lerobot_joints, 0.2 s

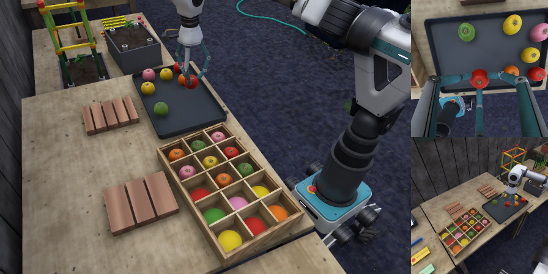R joints 123 82 -107 99 -86 97 -30, 475 -452 108, 0 0 -100, -69 -72 0, 41, tips 0 -27 199, 23 14 199, -22 13 199. Torso joints 240. Base. Camera 927 348 736, -38 -59 -71, -84 54 1
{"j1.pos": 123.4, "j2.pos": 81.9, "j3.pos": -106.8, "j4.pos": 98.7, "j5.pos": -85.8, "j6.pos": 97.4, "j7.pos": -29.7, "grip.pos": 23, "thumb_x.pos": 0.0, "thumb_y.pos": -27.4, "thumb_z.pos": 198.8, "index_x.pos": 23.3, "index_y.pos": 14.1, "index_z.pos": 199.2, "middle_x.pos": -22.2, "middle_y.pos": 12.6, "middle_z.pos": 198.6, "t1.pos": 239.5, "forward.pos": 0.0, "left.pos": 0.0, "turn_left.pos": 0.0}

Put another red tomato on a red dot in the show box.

{"j1.pos": 121.0, "j2.pos": 73.2, "j3.pos": -105.6, "j4.pos": 98.4, "j5.pos": -83.1, "j6.pos": 95.2, "j7.pos": -30.7, "grip.pos": 15, "thumb_x.pos": 0.0, "thumb_y.pos": -18.7, "thumb_z.pos": 196.7, "index_x.pos": 12.4, "index_y.pos": 6.2, "index_z.pos": 195.3, "middle_x.pos": -13.2, "middle_y.pos": 7.5, "middle_z.pos": 195.8, "t1.pos": 239.5, "forward.pos": 0.0, "left.pos": 0.0, "turn_left.pos": 0.0}
